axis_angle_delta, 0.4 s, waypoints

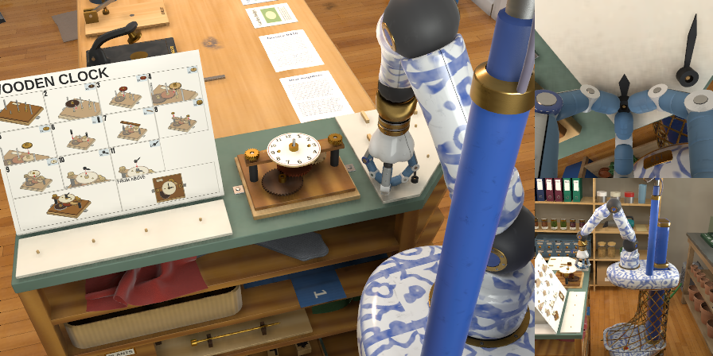R 401 0 920, 0 0 -100, -89 -45 0, 9, tips 0 -13 132, 12 7 132, -10 6 132. Base. Camera -460 483 1788, 73 -19 -65, -29 -95 -5

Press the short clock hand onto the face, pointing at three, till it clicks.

position: 0.0 0.2 2.3; rotation: 0.00 0.00 1.00 8.5; gripper: 0.0; thumb: 0.0 0.4 -0.2; index: -0.7 -0.4 -0.5; middle: 0.7 -0.4 -0.5
base: 0.0 0.0 0.0
